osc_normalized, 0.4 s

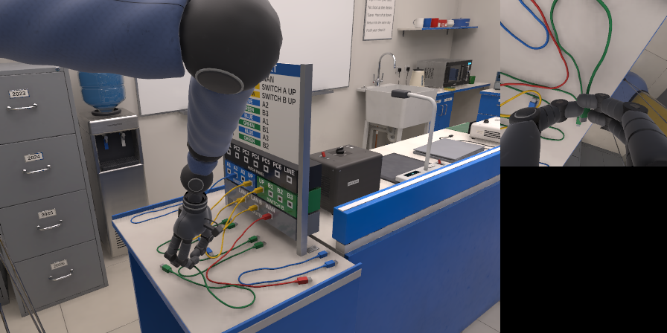R 552 -258 886, -3 21 -98, -95 -31 -4, 0, tips 0 -11 159, 15 -1 157, -15 18 165. Base. Camera 182 -1051 1464, 55 76 -34, 80 -59 -2

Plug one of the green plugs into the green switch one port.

[-0.130, -0.051, -0.338, 0.024, -0.020, 0.239, 1.00, 0.000, 0.000, 0.000, 0.000, 0.000, 0.000, 0.000, 0.000, 0.000, 0.000, 0.000, 0.000]
